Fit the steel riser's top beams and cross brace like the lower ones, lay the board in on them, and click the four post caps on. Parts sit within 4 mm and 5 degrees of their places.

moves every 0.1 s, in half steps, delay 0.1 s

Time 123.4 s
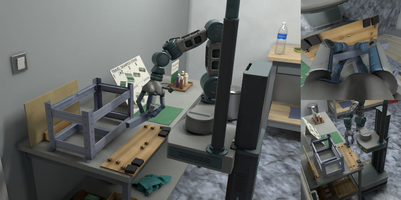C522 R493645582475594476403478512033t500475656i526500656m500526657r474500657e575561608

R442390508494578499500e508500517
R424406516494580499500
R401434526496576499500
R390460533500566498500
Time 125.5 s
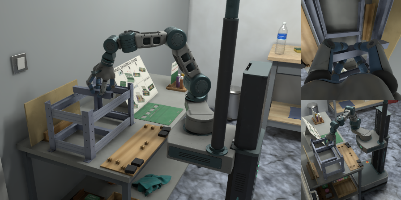C522 R434637604468594515470475592033t500475656i526500656m500526657r474500657e524569604

R503532504m498471484
R502534502m498471484
R500532500m498471484
R500532500m498471484
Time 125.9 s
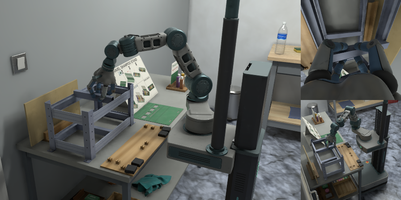C522 R434644605468593515470474592033t500475656i526500656m500526657r474500657e524570604

R500528500m498471484
R500522500m498471484
R500512500m498471484
R500506500m498471484
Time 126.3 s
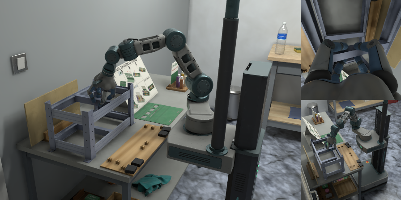C522 R434649605468593515470474592033t500475656i526500656m500526657r474500657e523571604

Rm498471484
Rm498471484
Rm498471484
Rm498471484
Rm498471484
Rm498471484
Rt500513495i480500490m498478489r522500489
Rt500504498i493500497m499492497r508500497
Rt500499500i501500500m500501500r499500500
R500502500t500497500i503500500m500503500r497500500
Rt500495500i505500500m500505500r495500500
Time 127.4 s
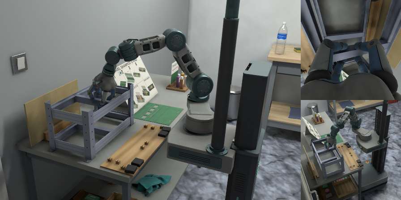C522 R434649605468593515470474592036t500473657i527500657m500528657r472500657e524571604

Rt500493500i506500500m500506500r494500500
Rt500493500i507500500m500506500r493500500
Rt500497500i504500500m500503500r497500500
R500496500
